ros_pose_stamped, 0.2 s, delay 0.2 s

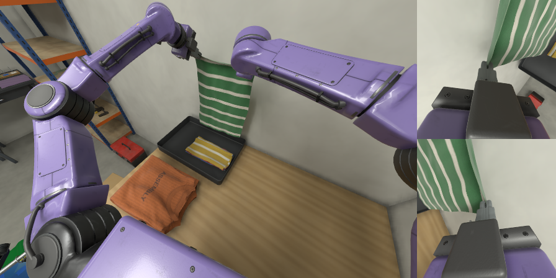R 669 94 1351, 89 10 -45, 45 -8 89, 2. L 712 318 1347, 78 -15 -60, -59 11 -80, 2. Base. Head 22 48. Camera 124 30 1546, 62 25 -74, 37 -93 0
right_pose: {position: {x: 0.6693, y: 0.0944, z: 1.3507}, orientation: {x: 0.608, y: 0.595, z: 0.414, w: 0.324}}
right_gripper: {position: 0.0020}
left_pose: {position: {x: 0.7121, y: 0.3178, z: 1.3475}, orientation: {x: -0.572, y: 0.689, z: -0.343, w: 0.284}}
left_gripper: {position: 0.0020}
base: {forward: 0.0000, left: 0.0000, turn_left: 0.000}
head: {pan: 0.383, tilt: 0.838}

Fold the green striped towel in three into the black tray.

right_pose: {position: {x: 0.6798, y: 0.0976, z: 1.3518}, orientation: {x: 0.603, y: 0.591, z: 0.420, w: 0.332}}
right_gripper: {position: 0.0003}
left_pose: {position: {x: 0.7225, y: 0.3211, z: 1.3489}, orientation: {x: -0.570, y: 0.686, z: -0.348, w: 0.289}}
left_gripper: {position: 0.0001}
